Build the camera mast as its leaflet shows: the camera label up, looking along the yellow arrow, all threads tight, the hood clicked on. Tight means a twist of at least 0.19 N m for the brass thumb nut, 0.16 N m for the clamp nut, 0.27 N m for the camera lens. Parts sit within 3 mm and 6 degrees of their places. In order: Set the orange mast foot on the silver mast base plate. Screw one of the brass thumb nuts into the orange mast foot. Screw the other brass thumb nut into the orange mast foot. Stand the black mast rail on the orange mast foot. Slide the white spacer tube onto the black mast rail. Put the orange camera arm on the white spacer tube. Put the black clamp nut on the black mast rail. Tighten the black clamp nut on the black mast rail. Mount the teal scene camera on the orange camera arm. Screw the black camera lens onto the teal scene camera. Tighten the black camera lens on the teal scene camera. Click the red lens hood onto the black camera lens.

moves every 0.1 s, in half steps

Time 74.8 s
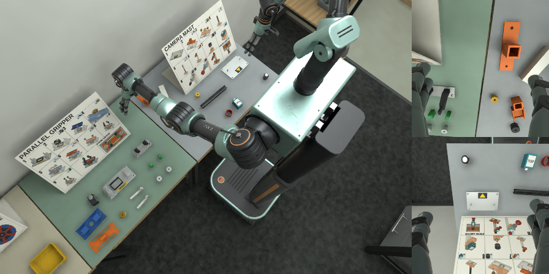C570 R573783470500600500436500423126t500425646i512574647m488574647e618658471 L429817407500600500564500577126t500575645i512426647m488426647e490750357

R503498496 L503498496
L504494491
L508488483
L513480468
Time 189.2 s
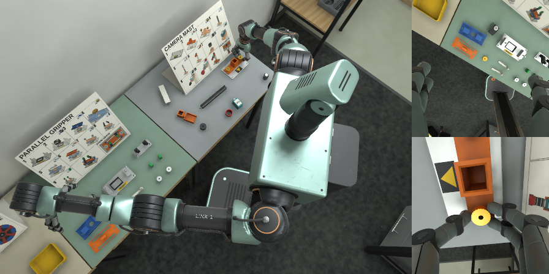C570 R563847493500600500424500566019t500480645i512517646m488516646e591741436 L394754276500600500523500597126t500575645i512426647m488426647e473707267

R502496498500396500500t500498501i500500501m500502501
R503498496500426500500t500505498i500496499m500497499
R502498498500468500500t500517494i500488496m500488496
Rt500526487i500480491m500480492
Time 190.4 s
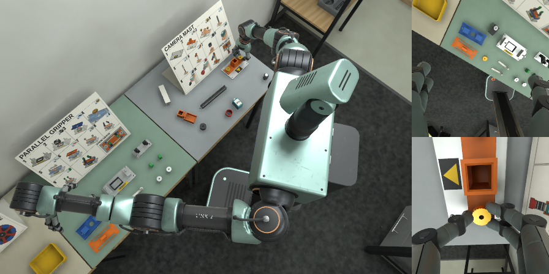C570 R563847493500600499433500574014t500483644i512515646m488514645e591741436 L394754276500600500523500597126t500575645i512426647m488426647e473707267

R499496496500606500500t500520491i500484493m500485494
R499494496500606500500t500518492i500486494m500487494
R498494498500574500500t500508497i500493498m500494498
R498496498500530500500t500499500i500501500m500500501
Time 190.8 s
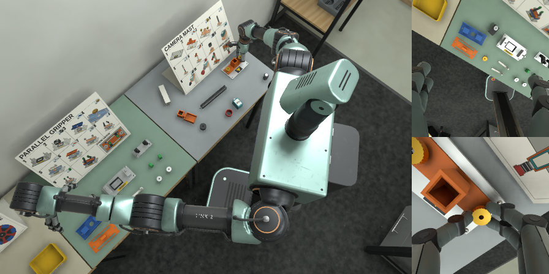C570 R563847493500600499490501600015t500482644i512515646m488514646e591741436 L394754276500600500523500597126t500575645i512426647m488426647e473707267

R500496498502476500500t500498500i500502500m500501500
R501496496502426500500m500501500
R500496498500400500500
R502496498500396500500
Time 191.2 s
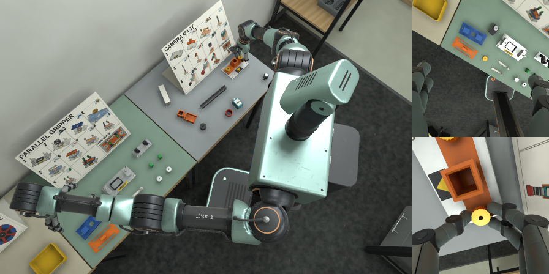C570 R563847493500600500439500579020t500480645i512517646m488516646e591741436 L394754276500600500523500597126t500575645i512426647m488426647e473707267

R502498498500394500500m500499499
R502498498500396500500t500498501i500500501m500501500
R503496496500424500500t500505499i500496499m500496499
R502496498500468500500t500517494i500488496m500488496
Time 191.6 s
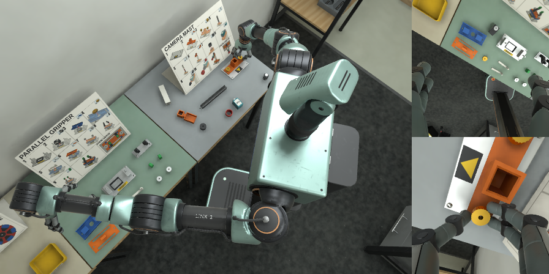C570 R563847493500600500404500528018t500481645i512516646m488516646e591741436 L394754276500600500523500597126t500575645i512426647m488426647e473707267

R502498498500524500500t500524489i500483493m500482493
R501496496500574500500t500517492i500488495m500486494
R501496496500600500500t500516493i500488495m500486495
R501496496500606500500t500516493i500487495
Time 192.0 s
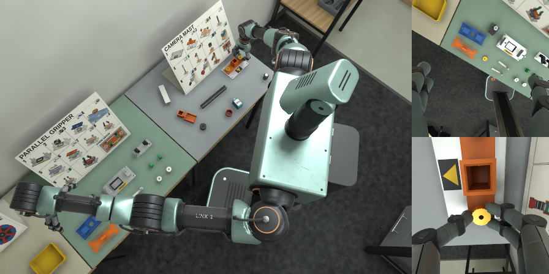C570 R563847493500600500434500575015t500483644i512515645m488514646e591741436 L394754276500600500523500597126t500575645i512426647m488426647e473707267

R499496496500604500500t500518492i500486494m500484494
R499496496500604500500i500486495m500485494
R500496498500574500500t500508497i500494498m500493498
R500496498500530500500t500499500i500501500m500501500
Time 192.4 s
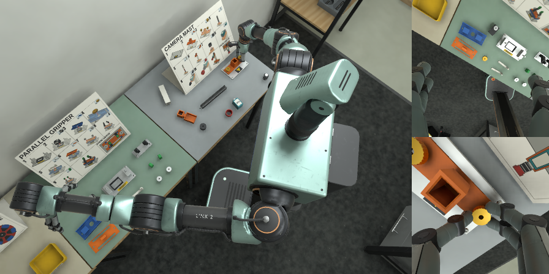C570 R563847493500600500490500600016t500482644i512515646m488515646e591741436 L394754276500600500523500597126t500575645i512426647m488426647e473707267

R500496498500476500500t500498500i500502500m500502500
R501496496500426500500
R503498496500402500500
R504498499500394500500
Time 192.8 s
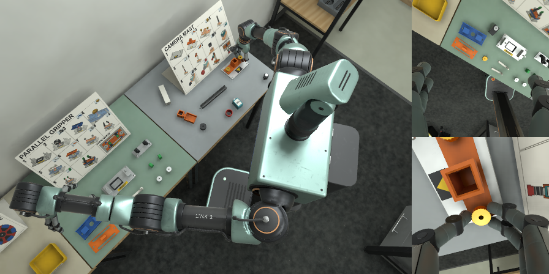C570 R563847493500600500439501579020t500480644i512517646m488517646e591741436 L394754276500600500523500597126t500575645i512426647m488426647e473707267

R502498498500394502500
R502496498500398502500t500498501i500500501
R502496498502426500500t500505499i500497499m500496499
R502496498502468500500t500516494i500488496m500488496
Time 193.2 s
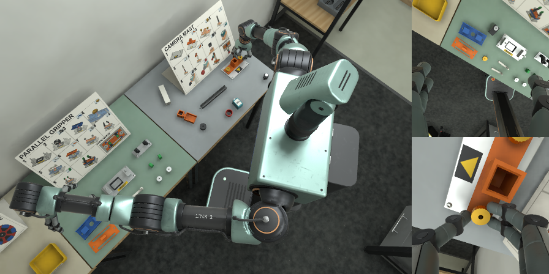C570 R563847493500600500404500528018t500481645i512516646m488516646e591741436 L394754276500600500523500597126t500575645i512426647m488426647e473707267

R501498496500524500500t500523490i500483493m500483493
R501496496500574500500t500517493i500487495m500486495
R501496496500598500500t500517493i500487495m500486495
R501496496500602500500t500519492i500485495m500484494
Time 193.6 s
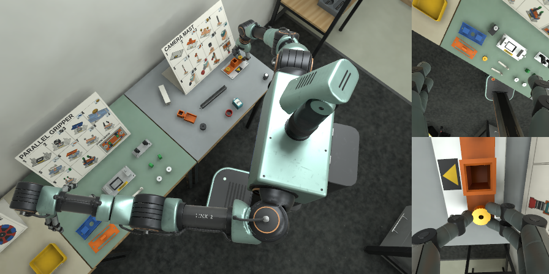C570 R563847493500600500434500575014t500483644i512515645m488514646e591741436 L394754276500600500523500597126t500575645i512426647m488426647e473708267

R499496496500604500500t500521490i500484494m500483493
R499496496500604500500t500519491i500485494m500484494
R499496496500574500500t500509497i500493498m500493498
R500496498500530500500t500499500i500501500m500501500
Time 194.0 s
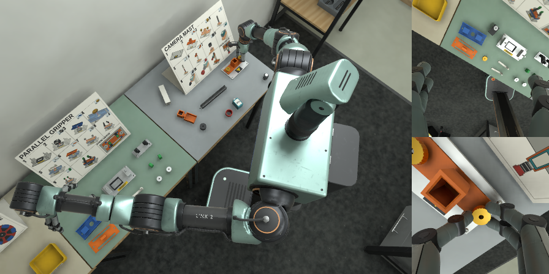C570 R563847493500600500490500599015t500483644i512515646m488515646e591741436 L394754276500600500523500597126t500575645i512426647m488426647e473707267

R500496498500476500500t500498500i500502500m500502500
R501498496500426500500
R503498496500402500500
R502498498500394502500
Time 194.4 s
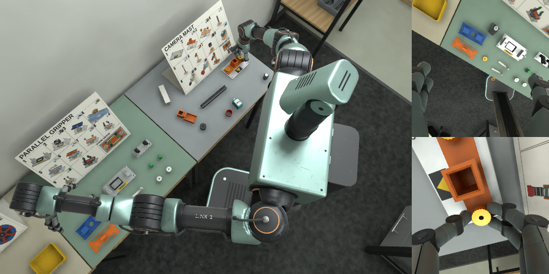C570 R563847493500600500439500579020t500480645i512517646m488517646e591741436 L394754276500600500523500597126t500575645i512426647m488426647e473707267

R502496498500396502500
R502496498502398500500t500498501i500500501m500499500
R502496498502424500500t500505499i500496499m500496499
Rt500516494i500488496m500487496
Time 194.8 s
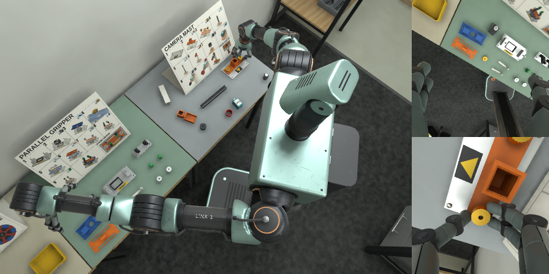C570 R563847493499600500404499528018t500481645i512516646m488516646e591741436 L394754276500600500523500597126t500575645i512426647m488426647e473707267

R502498498500524500500t500525488i500481492m500481492
R500498498500574500500t500521490i500484493m500483493
R501496496500600500500i500484493m500483493
R501496496500606500500t500521490
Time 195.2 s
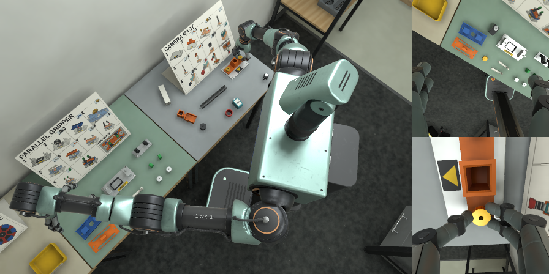C570 R563847493500600500434500575014t500483644i512514645m488514646e591741436 L394754276500600500523500597126t500575645i512426647m488426647e473707267

R500496498498604500500t500522489i500483493m500482492
R501496496500604500500t500520491i500485494m500484493
R501496496500572500500t500509497i500493498m500493498
R501496496500532500500t500499500i500501500m500501500
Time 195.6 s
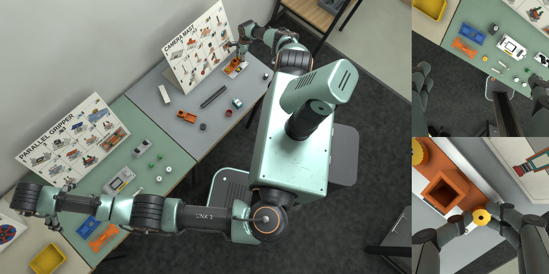C570 R563847493500600500490500600015t500482644i512514646m488515646e591741436 L394754276500600500523500597126t500575645i512426647m488426647e473707267

R503496496500476500500t500498500i500502500m500502500
R503496496500426500500
R502496498500400500500
R502498498500394500500
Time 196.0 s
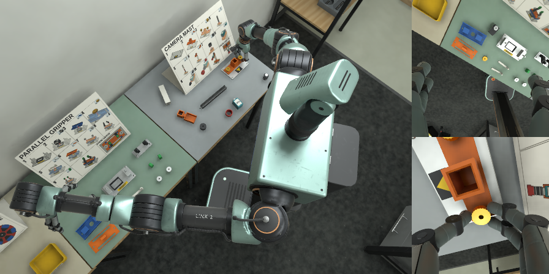C570 R563847493500600500439500579020t500480644i512517646m488517646e591741436 L394754276500600500523500597126t500575645i512426647m488426647e473708267

R502498498500396500500m500499500
R502498498500398500500t500497501i500502501m500500501
R500496498500426500500t500505499i500496499m500496499
Rt500516494i500487496m500488496
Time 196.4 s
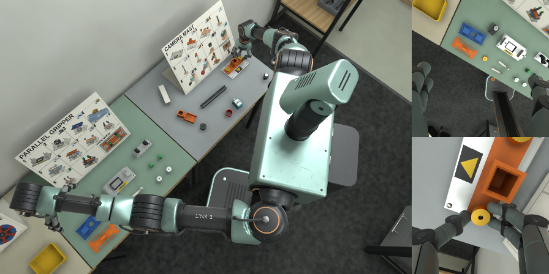C570 R563847493500600499404500528018t500481645i512516646m488516646e591741436 L394754276500600500523500597126t500575645i512426647m488426647e473707267

R503496496502524500500t500525489i500480492m500481492
R503496496502572500500t500522490i500483493m500483493
R500496498500600500500m500483493
R500496498500606500500t500519491i500485494
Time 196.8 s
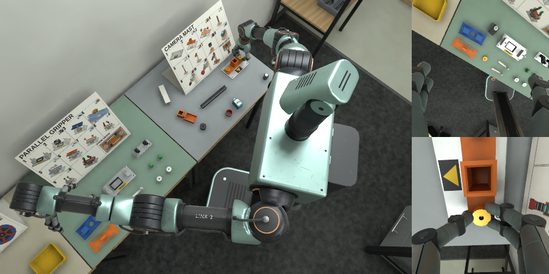C570 R563847493500600500434500575014t500483644i512514645m488515646e591741435 L394754276500600500523500597126t500575645i512426647m488426647e473708267

R500496498500606500500t500515494i500489496m500487495
R500496498500604500500
R500496498500574500500t500507497i500495498m500494498
Rt500500499i500500499m500501500
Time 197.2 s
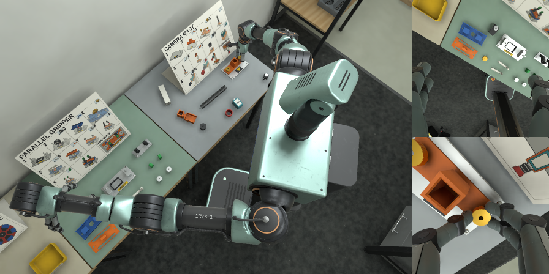C570 R563847493500600500491501600016t500482644i512514646m488515646e591741436 L394754276500600500523500597126t500575645i512426647m488426647e473708267

R503496496500476500500t500499500i500502500m500502500
R503496496500426500500t500499500
R502496498502400502500
R502498498502394502500
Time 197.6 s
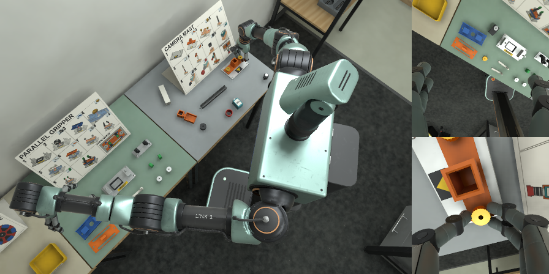C570 R563847493499600500439500579020t500480645i512517646m488517646e591741436 L394754276500600500523500597126t500575645i512426647m488426647e473708267

R502498498500396500500
R502498498500396500500t500498501i500502501m500500501
R502498498500424500500t500505499i500497499m500496499
R503496496500468500500t500516494i500488496m500488496
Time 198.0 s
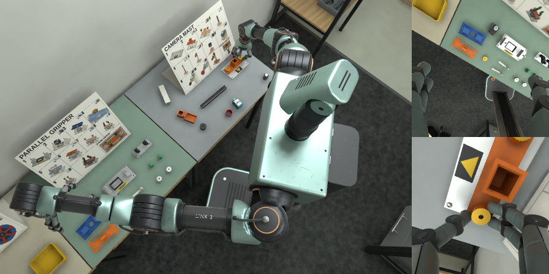C570 R563847493500600500404500528018t500481645i512517646m488516646e591741436 L394754276500600500523500597126t500575645i512426647m488426647e473707267

R501496496t500523490i500482493m500482493
Rt500518493i500486495m500487495
Rt500518493i500486495m500486495
Rt500517493m500487495
Rt500516493i500487495m500488495
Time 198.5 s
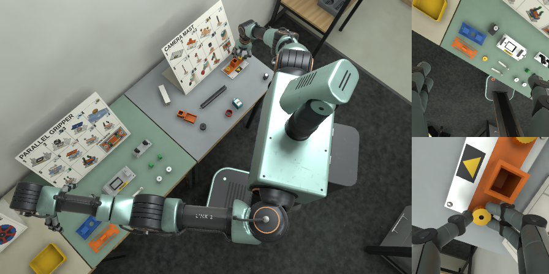C570 R563847493500600499404500527015t500483645i512515646m488514646e591741436 L394754276500600500523500597126t500575645i512426647m488426647e473707267

R500496498500532500500t500515494i500488496
R501496496500576500500m500489496
R501496496500598500500t500514494i500490496
R500496498500602500500t500512495i500491497m500491497
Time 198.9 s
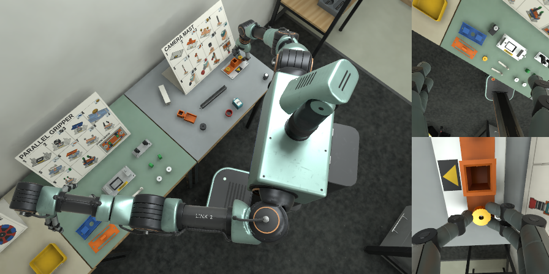C570 R563847493500600499433500575015t500483645i512515646m488515646e591741436 L394754276500600500523500597126t500575645i512426647m488426647e473707267

R500496498500604500500t500513494i500490496m500490496
R500496498500606500500t500510496i500493497m500492497
R500496498500574500500t500505499i500497499m500497499
R501496496500532500500t500499500i500501500m500501500
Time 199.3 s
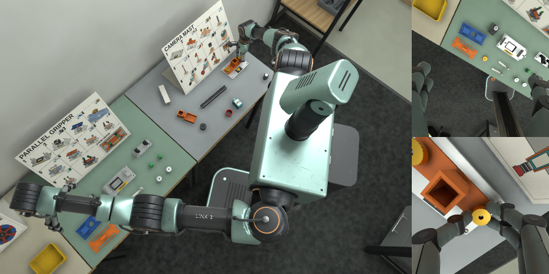C570 R563847493500600499490500600016t500482645i512515646m488515646e591741436 L394754276500600500523500597126t500575645i512426647m488426647e473707267

R501496496500476500500t500499500i500502500m500502500
R502498498500426500500t500498500
R502498498502402500500m500501500
R503496496502396500500
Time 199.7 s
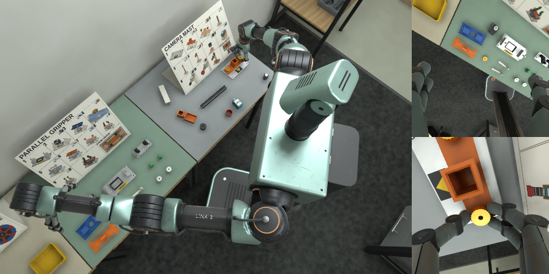C570 R563847493500600500440500580020t500479645i512517646m488517646e591741436 L394754276500600500523500597126t500575645i512426647m488426647e473707267

R502496498500396500500
R502498498500394500500t500501500m500501500
R503498496500426500500t500502499m500499500
R503496496500468500500t500513495i500491497m500491497
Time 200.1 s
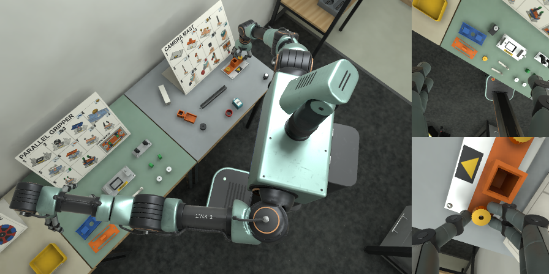C570 R563847493500600500404500528020t500480645i512517646m488517646e591741436 L394754276500600500523500597126t500575645i512426647m488426647e473707267

R500496498500524500500t500521491i500485494m500484494
R500496498500574500500t500516494i500488496m500487495
R500496498500600500500t500517493i500488496m500487495
R500496498500604500500
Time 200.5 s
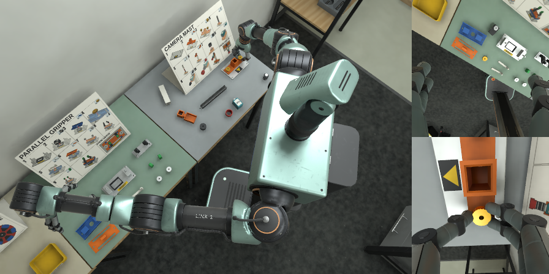C570 R563847493500600499434500575015t500483644i512514645m488515646e591741436 L394754276500600500523500597126t500575645i512426647m488426647e473708267

R500496498500604500500m500487495
R500496498500604500500t500514494i500491496m500489496
R500496498500574500500t500506498i500496499m500495499
R502496498500532500500t500499500i500501500m500501500
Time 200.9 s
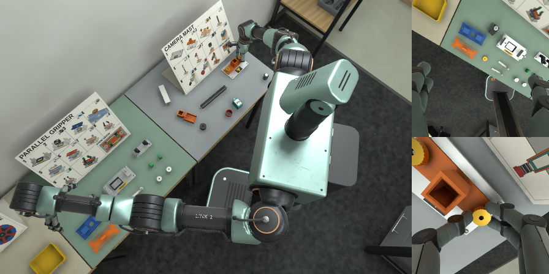C570 R563847493499600499490501600016t500482645i512514645m488516646e591741436 L394754276500600500523500597126t500575645i512426647m488426647e473707267

R502496498502476500500t500498500i500502500m500502500
R503498496502426500500
R503498496500400500500
R502498498500396500500
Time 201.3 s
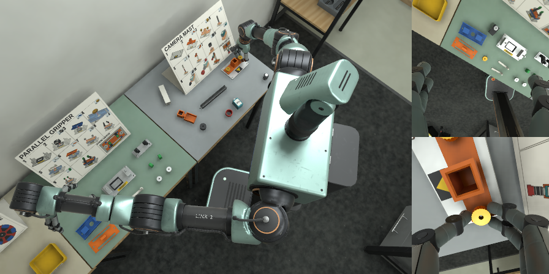C570 R563847493500600500439500579020t500480645i512517646m488518646e591741436 L394754276500600500523500597126t500575645i512426647m488426647e473708267

R502496498500394500500t500501500
R502496498500396500500t500498501i500501501m500500501
R502496498500424500500t500505499i500497500m500496499
Rt500516494i500488496m500488496
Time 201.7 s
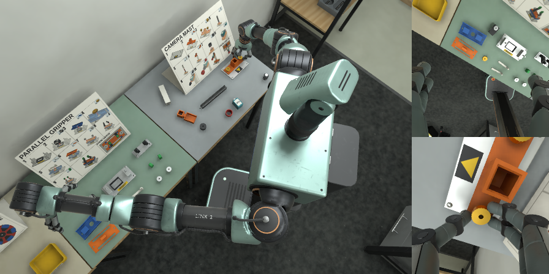C570 R563847493500600499404500528018t500481645i512517646m488516646e591741436 L394754276500600500523500597126t500575645i512426647m488426647e473708267

R501498496500524500500t500527487i500480491m500480491
R501498496500574500500t500525487i500480491m500480491
R499496496500600500500t500524488m500481492
R499496496500604500500t500523489i500481492m500483493
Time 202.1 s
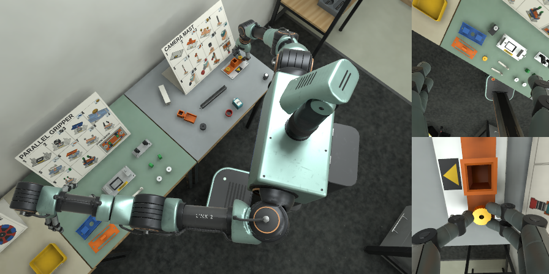C570 R563848493500600499433500574014t500484644i512515645m488514645e591741436 L394754276500600500523500597126t500575645i512426647m488426647e473708267

R499496496500606500500
R498496498500606500500t500520490i500483493m500485494
R498496498500572500500t500509497i500492498m500493498
R498496498502530500500t500499500i500501500m500501500
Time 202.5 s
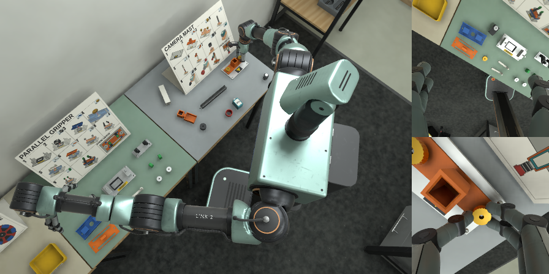C570 R563847493500600499490500600015t500483644i512515646m488515646e591741435 L394754276500600500523500597126t500575645i512426647m488426647e473707267

R500496498502476500500t500499500i500501500m500501500
R500496498500426500500
R500498498500402500500
R502498498500396500500
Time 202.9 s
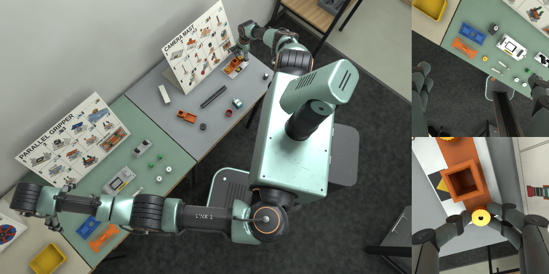C570 R563847493500600500439500580019t500481644i512517646m488516646e591741435 L394754276500600500523500597126t500575645i512426647m488426647e473707267

R504496499500394500500
R502496498500394500500t500498501i500501501m500502501
R502498498502426500500t500505498i500497499m500497499
R502498498502472500500t500516494i500488496m500488496
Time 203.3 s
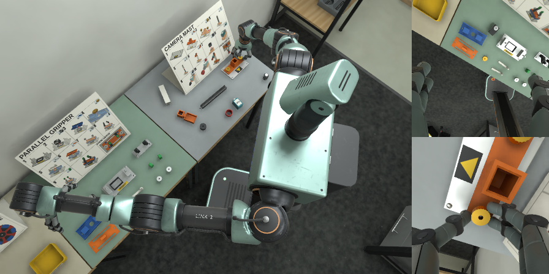C570 R563848493500600500404500528018t500481644i512516646m488516646e591741436 L394754276500600500523500597126t500575645i512426647m488426647e473707267

R502496498500524500500t500526488i500480492m500480492
R500496498500574500500t500525487i500481491m500479491
R499496496500600500500t500525488i500481492
R499496496500606500500t500524488m500482492
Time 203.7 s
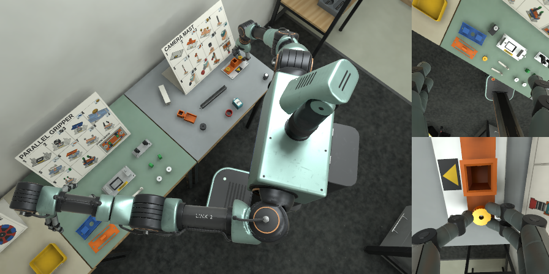C570 R563848493500600500433500575014t500483644i512514645m488514645e591741435 L394754276500600500523500597126t500575645i512426647m488426647e473707267

R498496498500606500500t500523489i500482493m500483493
R498496498500606500500t500520491i500484494m500484494
R500496498500574500500t500510497i500493498m500493498
R500496498500532500500t500499500i500500499m500500499
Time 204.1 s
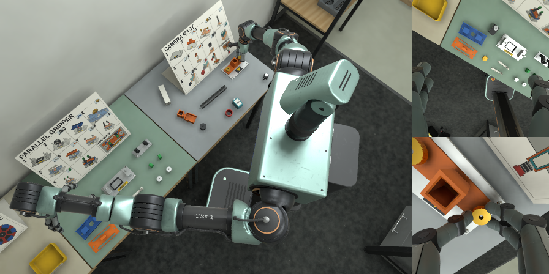C570 R563847493500600500490500600015t500482645i512515646m488515646e591741435 L394754276500600500523500597126t500575645i512426647m488426647e473707267

R500496498500476500500t500499500i500502500m500501500
R502498498500426500500
R503498496500402500500
R503496496500394500500
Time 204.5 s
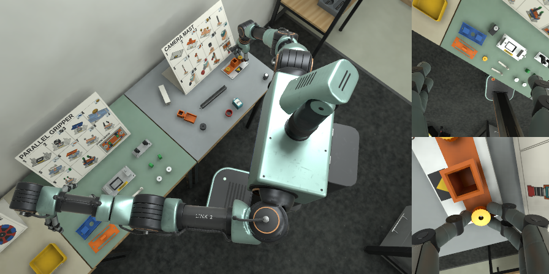C570 R563848493500600500439500579019t500480645i512517646m488516646e590741435 L394754276500600500523500597126t500575645i512426647m488426647e473707267

R502496498500394502500t500501499
R502498498500398502500t500499501i500500501m500502501
R502498498502426500500t500506498i500497499m500496499
R501496496502468500500t500517494i500488496m500488496
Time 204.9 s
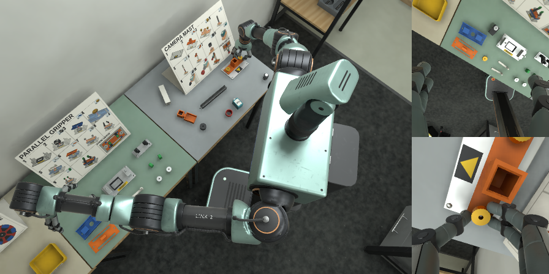C570 R563848493500600500404500528018t500481645i512516646m488516646e591741435 L394754276500600500523500597126t500575645i512426647m488426647e473707267

R501496496500524500500t500523489i500483493m500482492
R500496498500574500500t500517492i500487495m500486494
R500496498500600500500t500517493i500488496m500486495
R500496498500604500500t500516494i500489496
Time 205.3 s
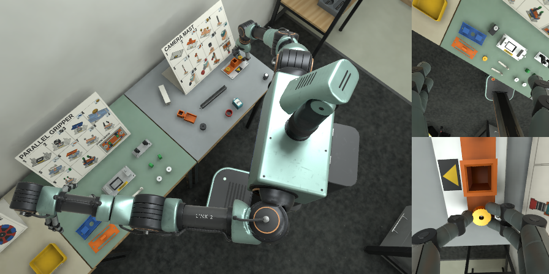C570 R563848493500600500433500575015t500483644i512515645m488515646e591741435 L394754276500600500523500597126t500575645i512426647m488426647e473707267

R500496498500606500500t500516493i500488496
R500496498500606500500t500516493m500487495
R500496498500574500500t500508497i500495498m500494498
R500496498500532500500t500499500i500501500m500501500
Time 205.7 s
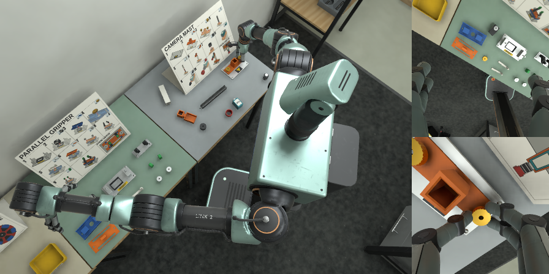C570 R563848493500600500490500600016t500482645i512514646m488515646e591741435 L394754276500600500523500597126t500575645i512426647m488426647e473707267

R502496498500476500500t500498500i500502500m500502500
R503496496500426500500i500502500
R503496496500402500500
R503498496500394500500
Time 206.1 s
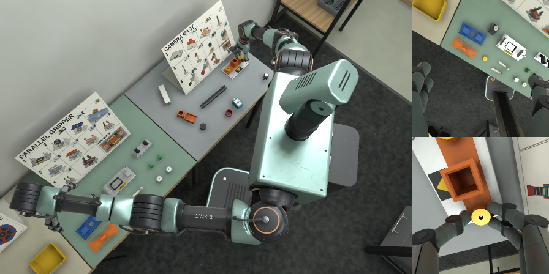C570 R563847493500600500439500579020t500480645i512517646m488517646e591741436 L394754276500600500523500597126t500575645i512426647m488426647e473707267

R502498498500394500500
R502498498500396502500t500500501i500500501m500501501
R502498498500426502500t500501500m500499500
R500496498502468500500t500512496i500491497m500491497
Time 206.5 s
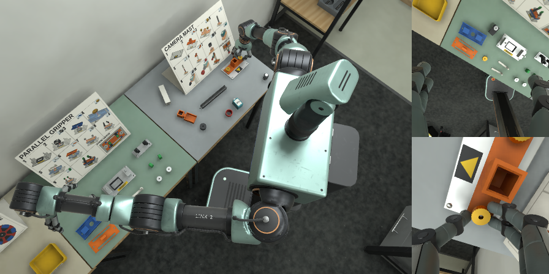C570 R563848493500600499404500529020t500480645i512517647m488517646e590741436 L394754276500600500523500597126t500575645i512426647m488426647e473708267

Rt500523489i500482492m500481492
Rt500523490i500483493m500482493
R500496498500500500500
Rt500520491
R501496496500502500500i500485494m500485494
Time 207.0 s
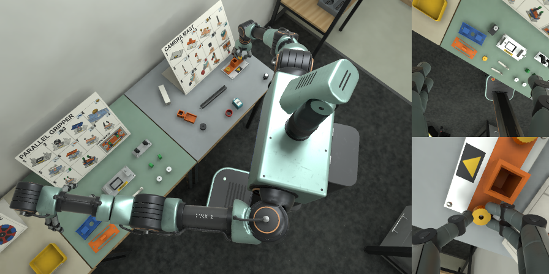C570 R563848493500600500404500527014t500483644i512515645m488514646e591741435 L394754276500600500523500597126t500575645i512426647m488426647e473707267

R501496496500532500500t500519491
R501496496500574500500m500486494
R501496496500598500500
R499496496500604500500
